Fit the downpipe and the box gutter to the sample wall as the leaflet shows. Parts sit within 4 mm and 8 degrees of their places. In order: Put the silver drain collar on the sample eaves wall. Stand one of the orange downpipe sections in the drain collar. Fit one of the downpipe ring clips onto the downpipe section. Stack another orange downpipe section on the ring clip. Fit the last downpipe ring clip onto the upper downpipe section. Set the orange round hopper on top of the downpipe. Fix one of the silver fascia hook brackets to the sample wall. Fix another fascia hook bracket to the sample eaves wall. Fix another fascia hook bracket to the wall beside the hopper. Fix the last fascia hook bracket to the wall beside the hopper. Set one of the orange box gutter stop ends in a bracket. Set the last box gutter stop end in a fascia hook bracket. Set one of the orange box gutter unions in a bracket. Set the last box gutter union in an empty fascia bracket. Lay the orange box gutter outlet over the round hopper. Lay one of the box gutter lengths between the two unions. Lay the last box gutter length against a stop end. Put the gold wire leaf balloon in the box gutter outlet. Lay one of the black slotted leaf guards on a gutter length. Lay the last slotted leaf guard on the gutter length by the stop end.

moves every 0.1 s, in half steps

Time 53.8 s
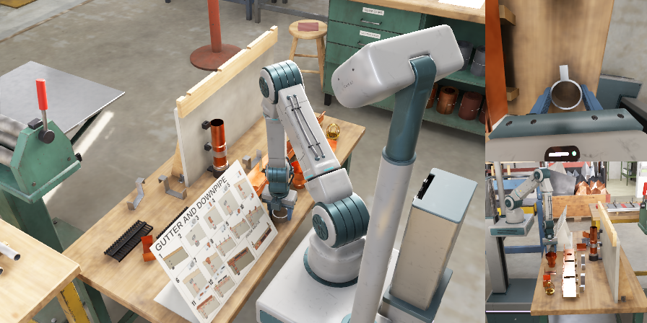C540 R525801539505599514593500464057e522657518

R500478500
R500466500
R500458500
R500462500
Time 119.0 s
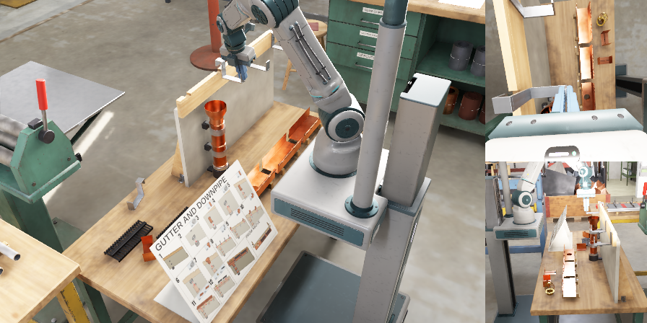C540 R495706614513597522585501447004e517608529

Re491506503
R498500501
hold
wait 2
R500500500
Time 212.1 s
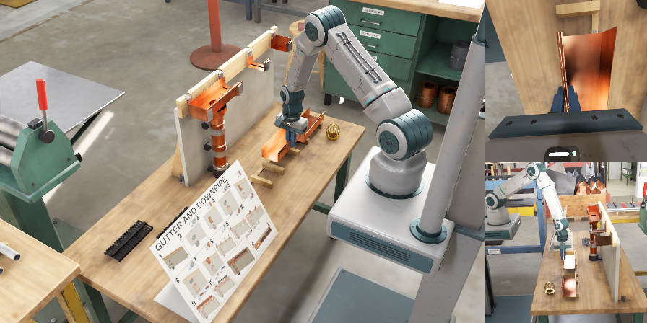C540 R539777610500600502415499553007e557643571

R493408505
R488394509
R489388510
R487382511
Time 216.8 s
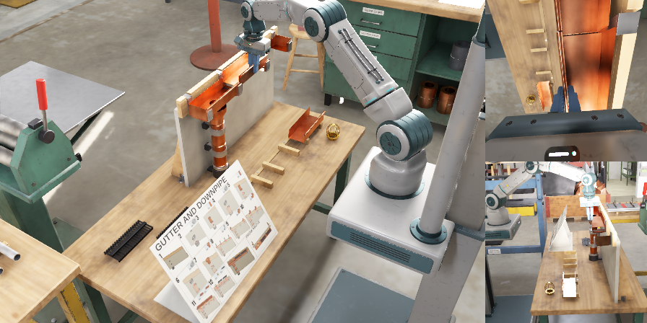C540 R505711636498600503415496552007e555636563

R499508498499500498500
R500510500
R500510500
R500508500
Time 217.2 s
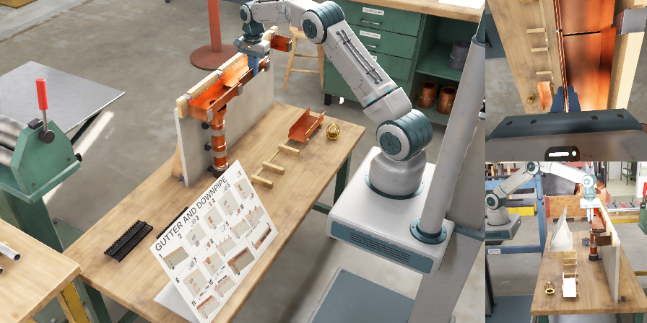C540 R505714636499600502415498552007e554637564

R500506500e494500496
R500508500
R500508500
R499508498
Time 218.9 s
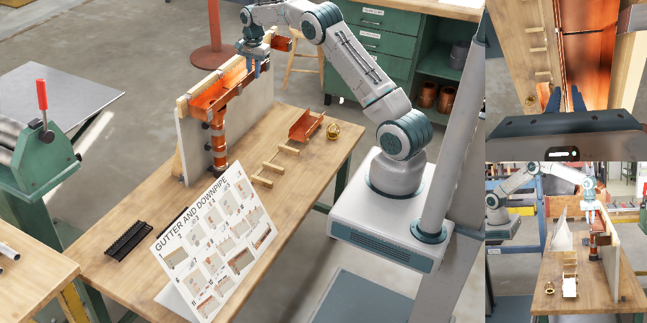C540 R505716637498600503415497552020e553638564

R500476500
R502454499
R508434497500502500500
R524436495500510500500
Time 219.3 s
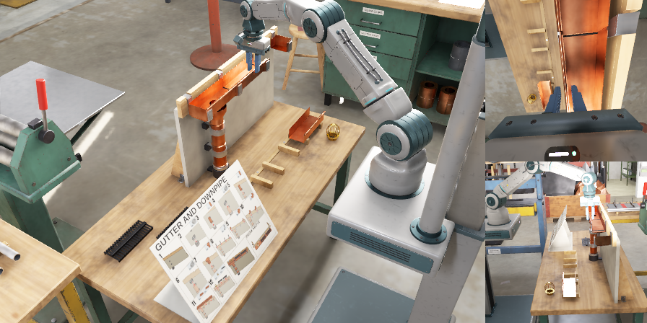C540 R505711636498600503415497552020e554635563

R555462493500526500500
R576492493500540500510
R574514494500548500500
R561524497500550500500
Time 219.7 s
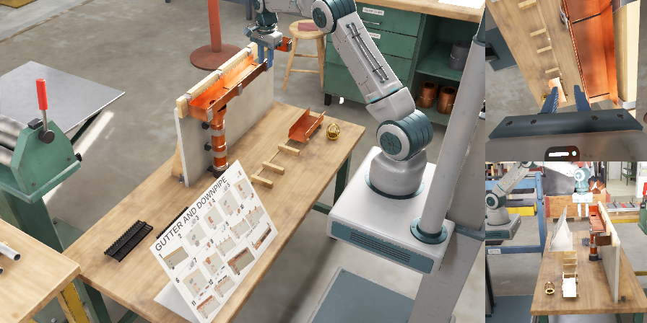C540 R518705635498600503430496571030e560627558

R547530500499552498500
R543530501497552499500
R541530502498552501500
R540530505500552500500
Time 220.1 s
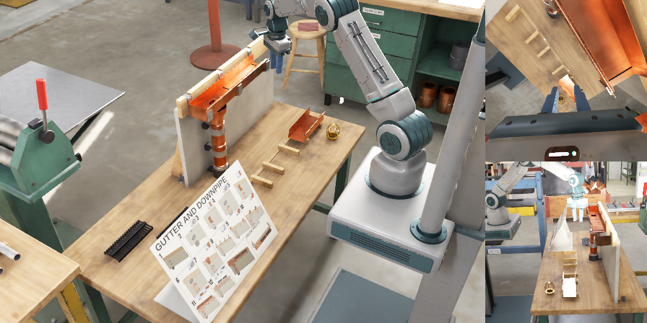C540 R527711635499600503459497591030e562625558

R538532505500552500500
R536534506499552498500
R535536508500552500500e488510502
R533536509500552500500
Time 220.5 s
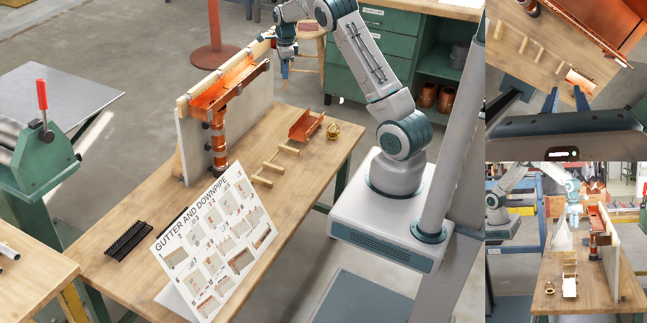C540 R534717636500600503490497600030e561626558

R531538510500552500500
R530538512500552500500
R529538515500552500500
R529538515500552500500
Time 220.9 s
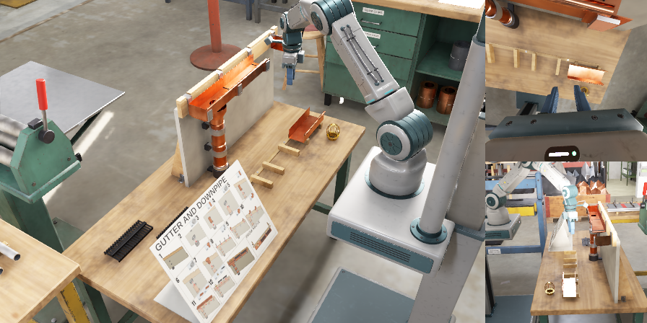C540 R541725639501600503531497595030e559629560

R527538516498552501500
R526540518500552500500
R524540519500552500500
R521540518500552500500
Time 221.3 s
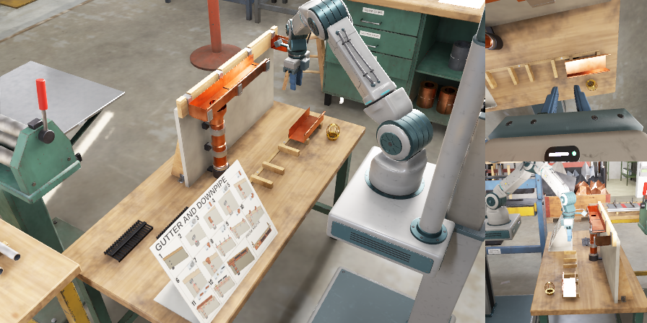C540 R546733642501600502563498578030e557635564

R523540517500552500500
R524540519500552500500
R522540520500552500500
R522540520500552500500
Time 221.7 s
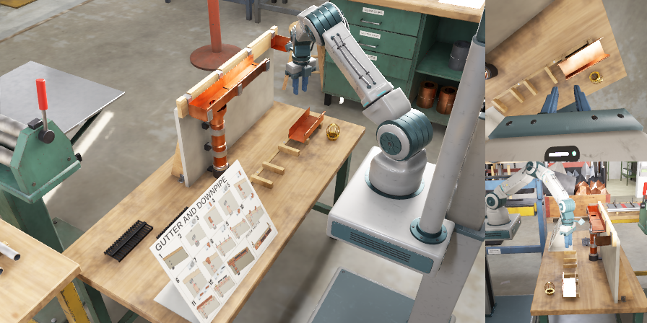C540 R550740645501600502584498554030e556641568

R524540519500552500500
R524540519501552502500
R524538519501552502500e492538518
R525540516500552500500e494538519
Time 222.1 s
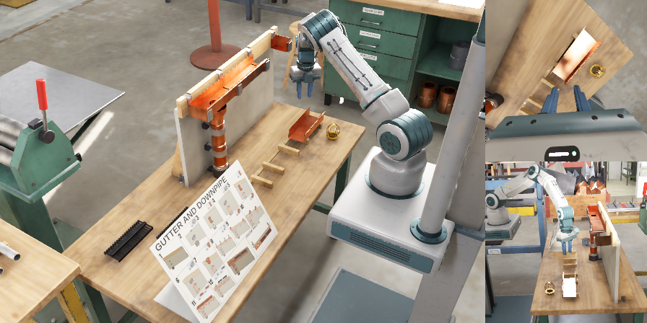C540 R555749650501600501599499516030e555648573

R523540515500552500500e495536517
R525540516500552500500e501536519
R529542515500552500500e501538519
R531550516500552500500e505540519
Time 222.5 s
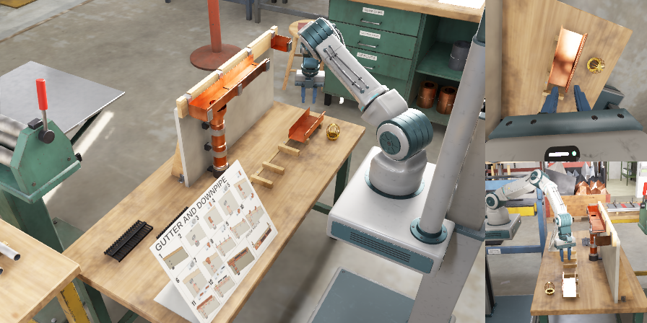C540 R559756653501600501599499484030e554656576

R536560517503552501500e508548527
R536570517503546501500
R530574512500532500500
R520568508500518500500
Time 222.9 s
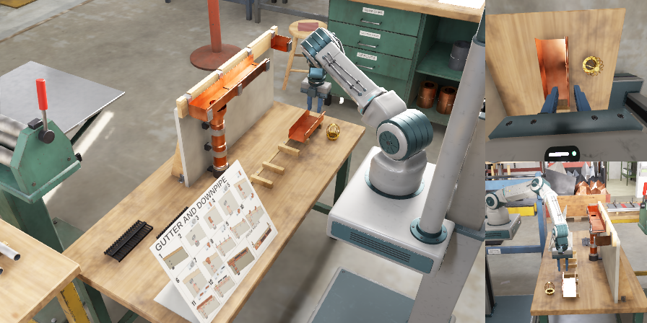C540 R566769656500600501588500452030e556666582

R511552502
R504532501
R502516499
hold
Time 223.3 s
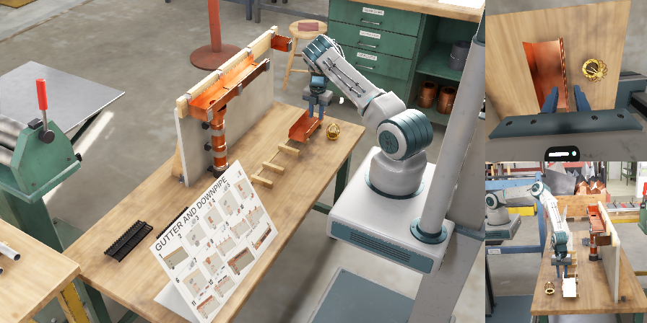C540 R568779657501600501585500448030e558672584

hold
hold
hold
R498510501
R498520501
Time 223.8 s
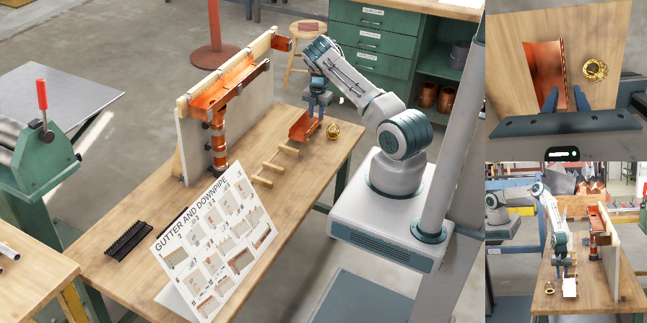C540 R568780657500600501586500448030e558672584

R497534499
R497540499
R497540499
R500534500
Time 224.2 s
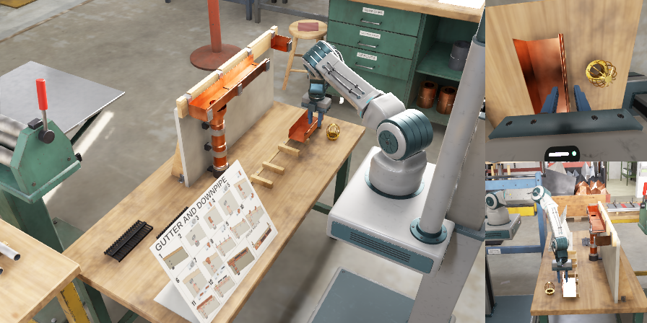C540 R568787657501600501586500448030e558677585

R501526502
R502520499
R502512499
hold
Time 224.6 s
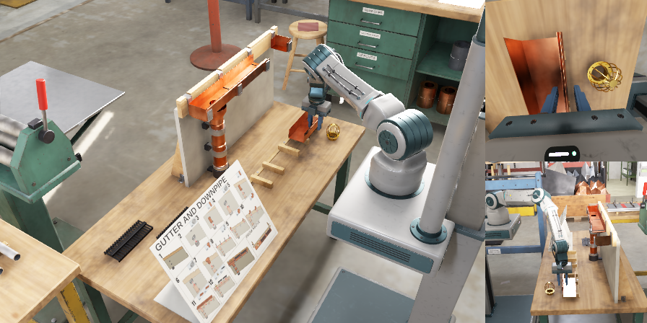C540 R568791657501600501586500448030e559680586

hold
R500498500500500500470
hold
hold
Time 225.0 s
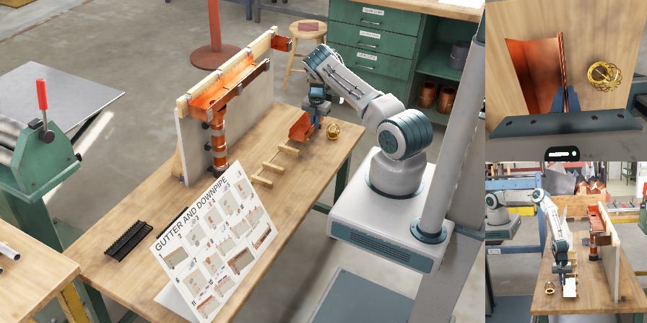C540 R568791657501600501586500448007e559680586

hold
hold
R500490500
R500478500
R498464501
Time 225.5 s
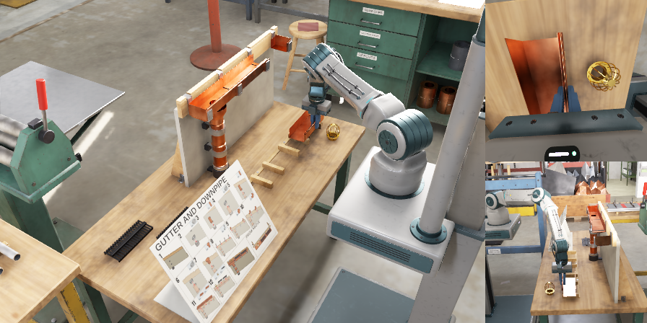C540 R568790657501600501586500448007e558679586

R498458501
R500460500
R500468500
R502482499e494492496
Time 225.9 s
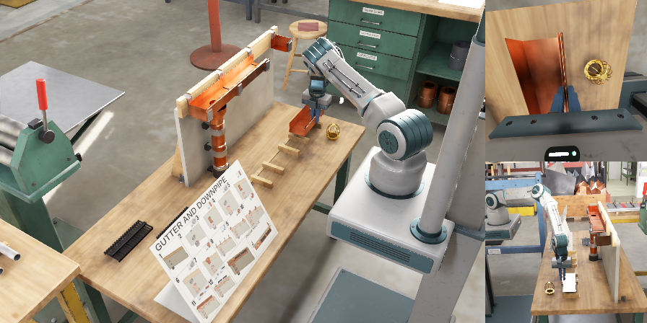C540 R568782657501600501585500448007e558674584

hold
hold
R498498501
hold
hold
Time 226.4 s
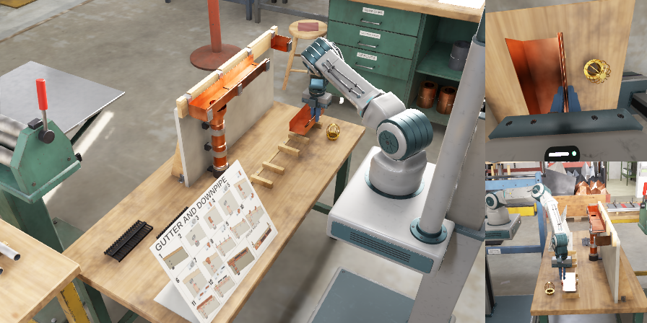C540 R568781657501600501586500448007e557674584

R501478497
R502454493
R503426486
R507414478
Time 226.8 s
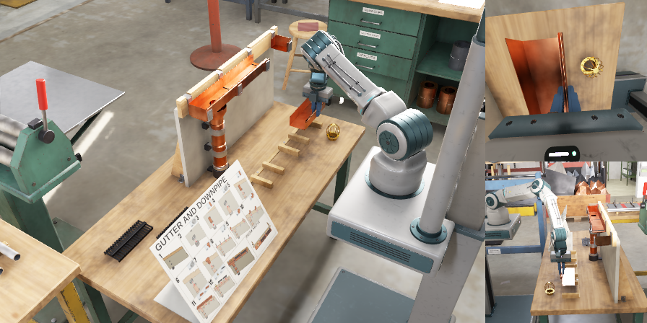C540 R568771655501600501585500448007e556667582

R509400473
R510392469
R508388465
R510388464e497418450
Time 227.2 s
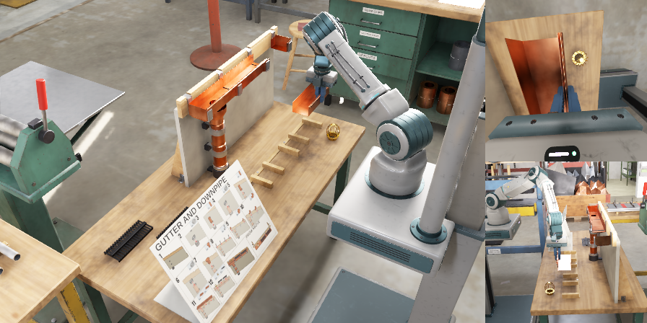C540 R570750648500600502585501448007e556650574

R512390464e499424449
R512390464
R512390464
R512388464
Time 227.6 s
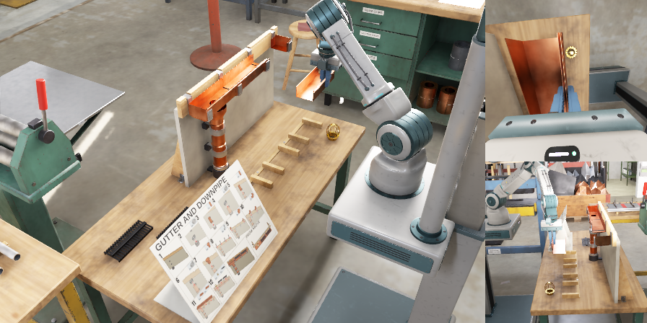C540 R573729641500600501585501448007e557635564

R510390462
R512390462
R512390462
R512392464e518450444
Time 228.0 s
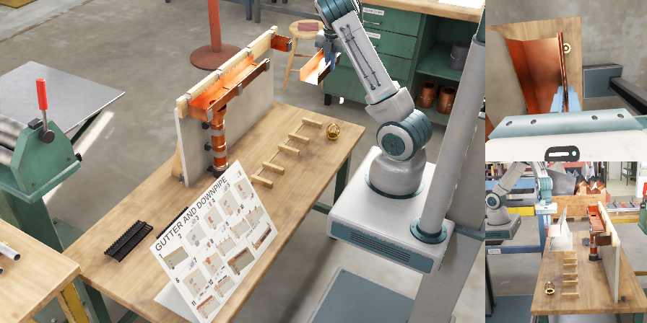C540 R575710634500600501585501448007e561621552

R510404469
R507420474
R506440481
R505458485
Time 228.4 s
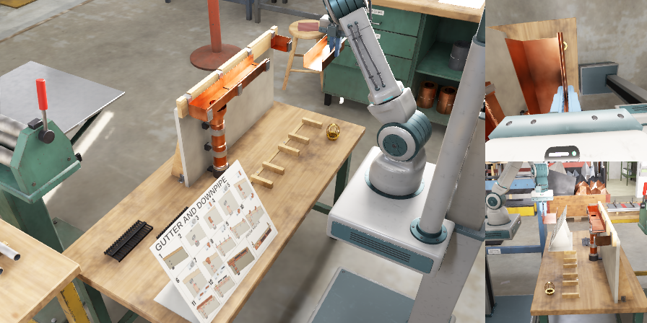C540 R577693628500600501585500448007e564614543

R502478493
hold
hold
hold
hold
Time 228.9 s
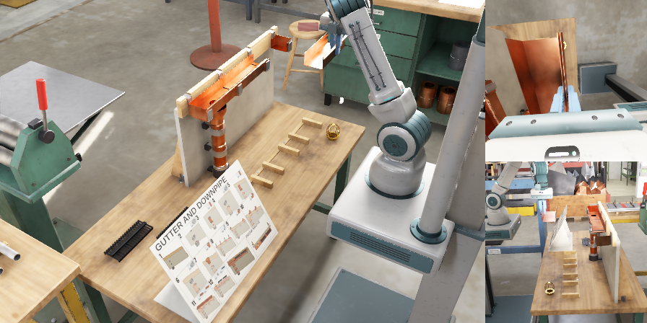C540 R577691627500600501585500448007e565613542

B503500500
B513500500
B527500500
B541500500
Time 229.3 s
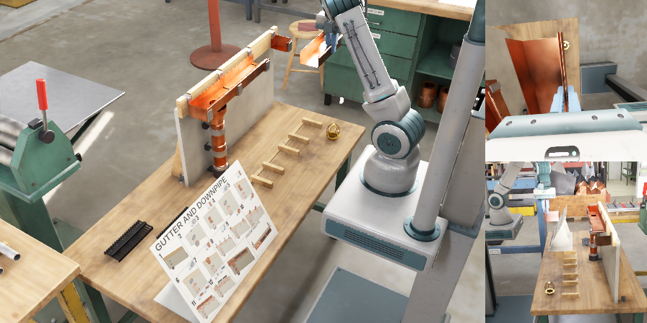C540 R572691631500600501585501447007e561613545

B552500501
B561500501
B566500501
B567500500
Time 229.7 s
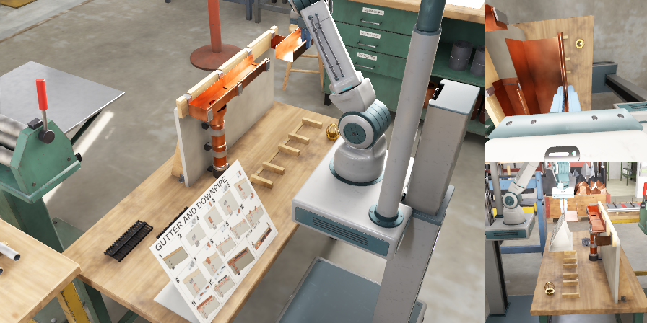C540 R550691644500600501585500448007e541613557

B564500500
B558500500
B549500501
B538500501
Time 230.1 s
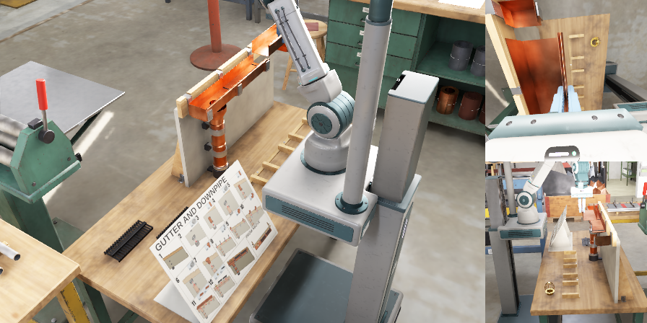C540 R531691655500600501585500448007e521613569

B523500500
B509500500
hold
hold
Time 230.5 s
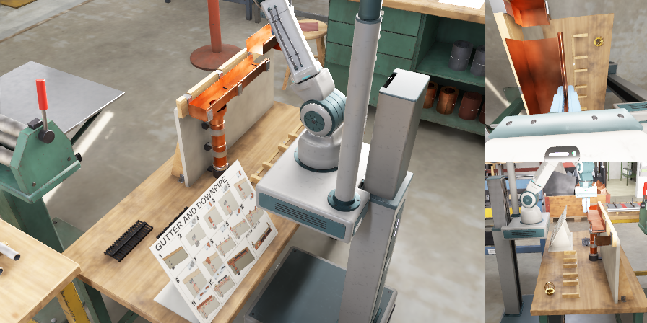C540 R528691657500600501585500448007e516613572

hold
hold
hold
R507494514
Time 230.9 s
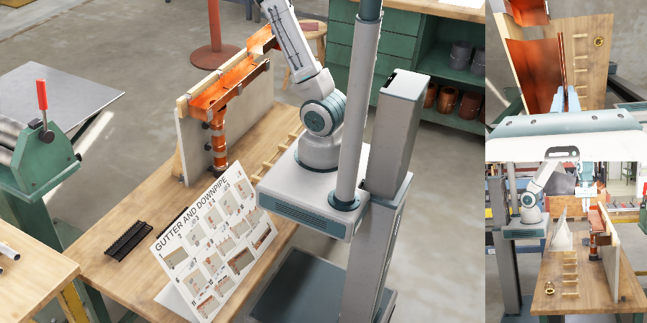C540 R528691657500600501585500448007e516613572

R512492534
R521508558501500502500
R525530574503500503500
R523546575
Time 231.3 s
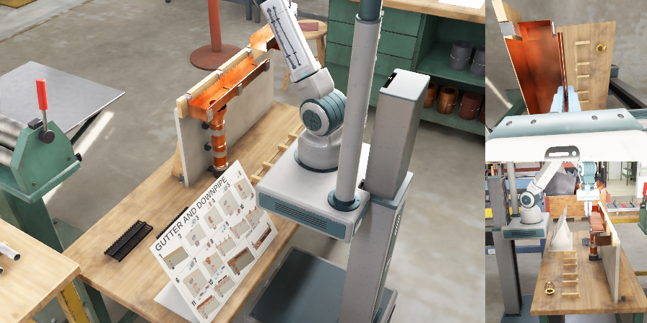C540 R532694669499600502585501448007e516618581

R515550565503500503500
R504542545
R500530528
R496514512
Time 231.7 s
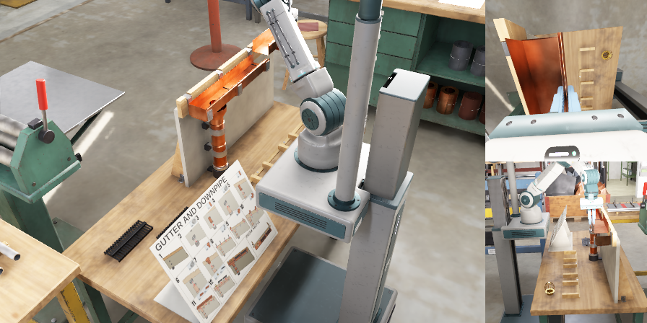C540 R533702678499600503585502448007e517626592

hold
hold
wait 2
R500500500
R498502501501500504500
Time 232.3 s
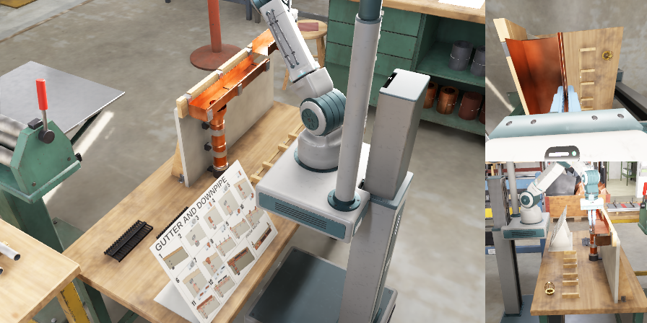C540 R533703678499600503585503448007e517626592

R498506501
R498508501504502505500
R496510501505502507500
R494508502505500507500
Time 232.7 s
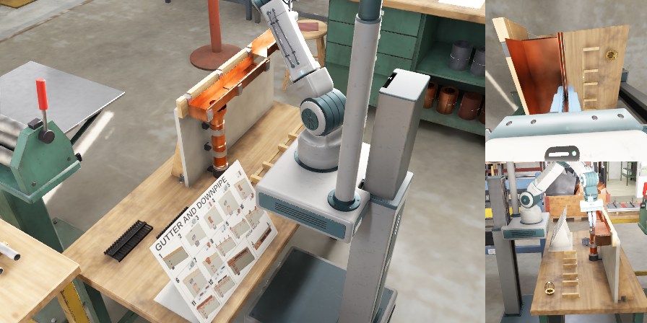C540 R532704678496600505585506447007e518626592

R496508501502500506500
R496508501502500506500
R498506501
R500506500503500503500
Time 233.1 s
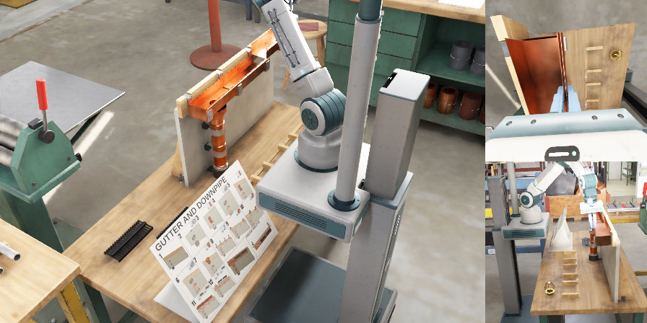C540 R532706679492600506585510448007e518626592

R502506499
R503504497
R503504497500500500500
R501506497
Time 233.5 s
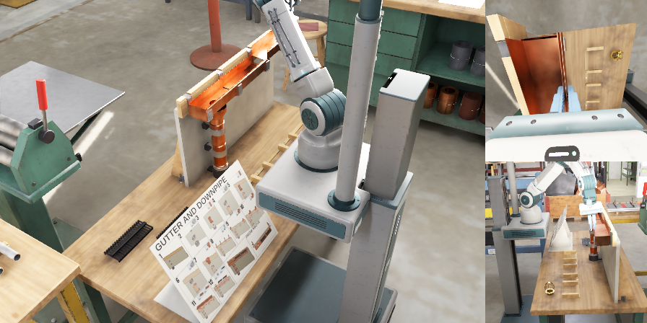C540 R532708678492599507585511448007e518626592

R500506500497500499500
R500504500497500497500
R500504500496500495500
R498508501498500494500
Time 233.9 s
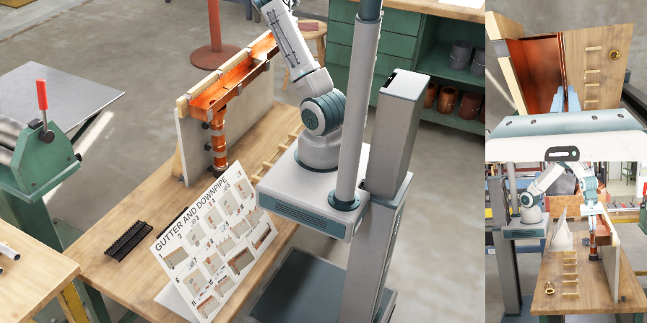C540 R532709678495600504585507448007e518627593

R498508501498500494500
R499506503498500494500
R498506501
R498508501499500498500
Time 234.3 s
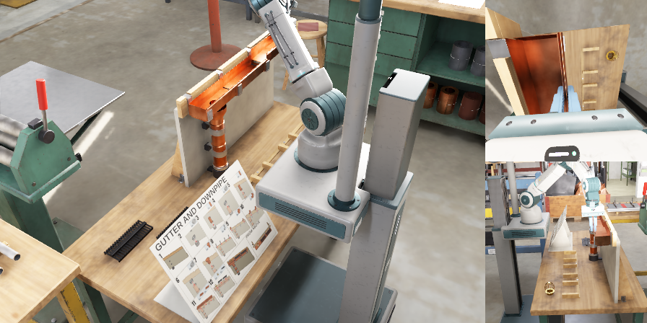C540 R531711679498600503585503448007e516629594

R499510498
R500510500
R500510500
R500508500500500500500
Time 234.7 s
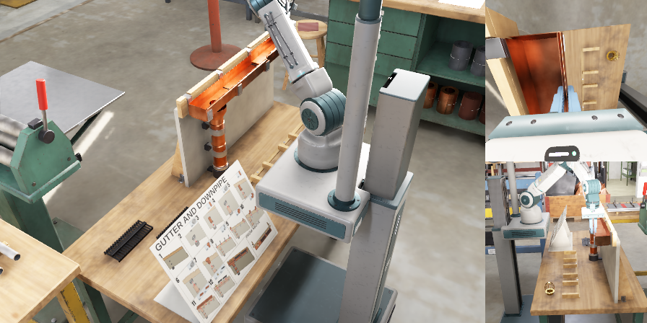C540 R531713679498600503585503448007e515630595

R500508500
R499508498
R500508500
R500508500e492508503
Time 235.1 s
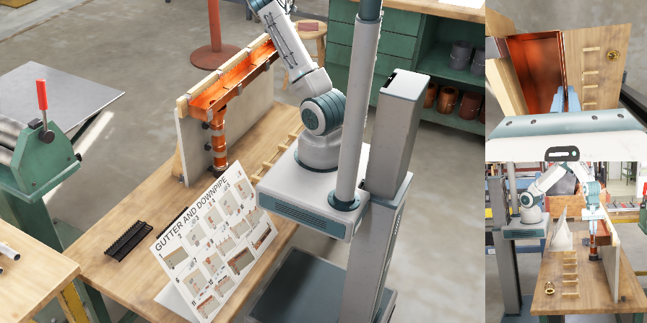C540 R531716679499600503585503448007e515631595

R500506500
hold
hold
hold
R500498500
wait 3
R500500500500500500513
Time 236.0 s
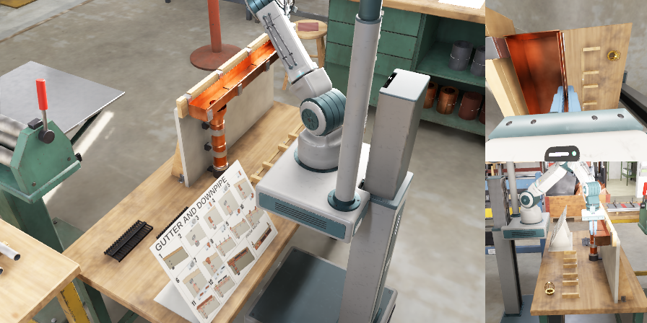C540 R531716679498600503585503448007e514632595

hold
hold
hold
R500492500
R501476497
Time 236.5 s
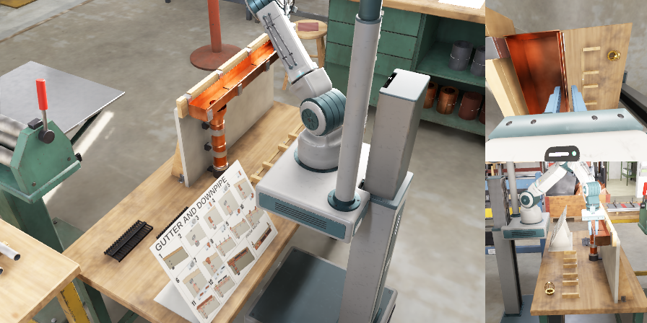C540 R531716679498600503585503448020e514632595

R503456497
R507436495
R521438488500494500500
R554466472502484499500
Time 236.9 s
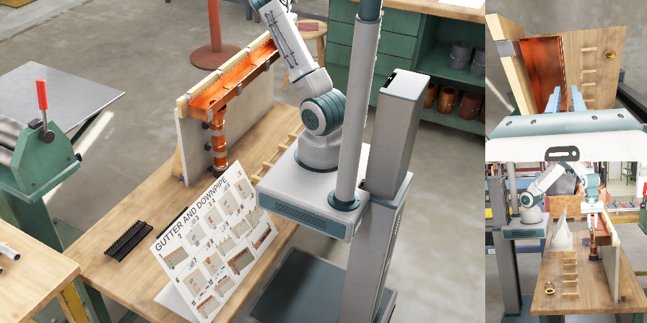C540 R533705677498600503586503449020e517627592

R580504458503470497540
R585534454503458497540
R577550459503452497540
R568560464504448499517e532486501
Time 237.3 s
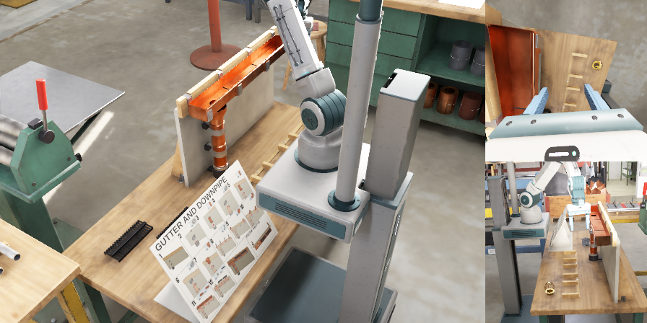C540 R549710669499600505596502472072e524620589

R566564470506448498500
R560570472506448498500
R556572473506448498500
R552576474506446500500
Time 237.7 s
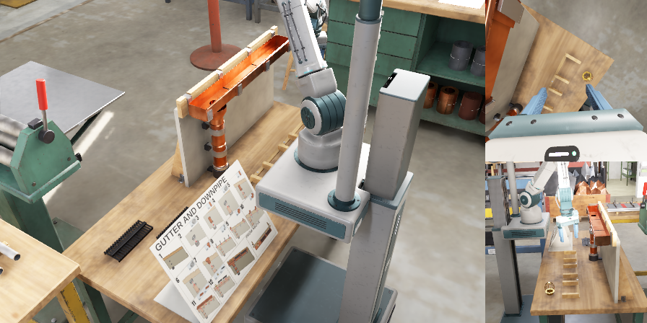C540 R561724663498600508600501508078e531619591

R549578478506446500500
R547580478506448500500
R544580480507448502500
R544580480505448502500
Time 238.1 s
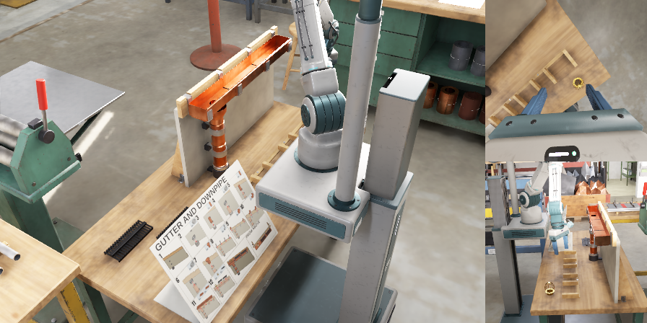C540 R571740659495599511590500544078e544621597

R546582479505446502500
R545582477505446502500
R545584477505448502500e585540535
R545588477503454503500e585548535
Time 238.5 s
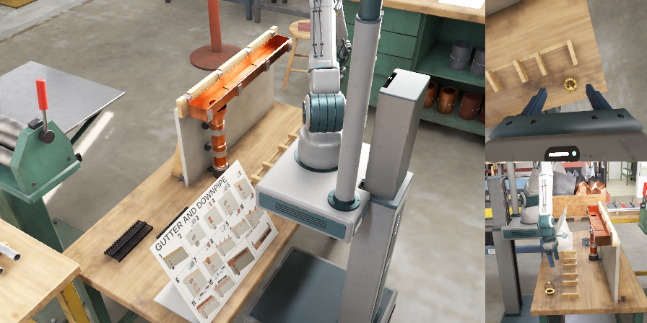C540 R579755655491599511571499570078e560628604

R541592479503462503500e583556534
R532586482503476503500
R519572489503488501500
R509552495
